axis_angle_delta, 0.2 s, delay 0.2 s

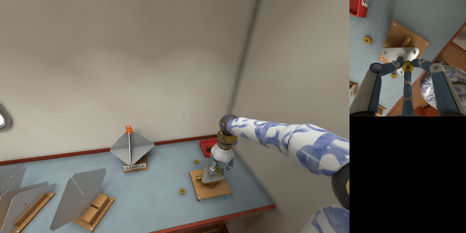R 442 30 138, 0 0 -100, -95 -31 0, 19, tips 0 -18 146, 15 9 146, -15 9 146. Base. Camera 29 165 669, 83 13 -54, 16 -99 0

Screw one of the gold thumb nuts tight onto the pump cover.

position: -0.1 -2.3 -2.0; rotation: -0.04 -0.05 1.00 3.5; gripper: 0.5; thumb: 0.0 1.5 -0.7; index: -1.9 -1.3 -1.1; middle: 2.0 -1.1 -1.1
base: 0.0 0.0 0.0
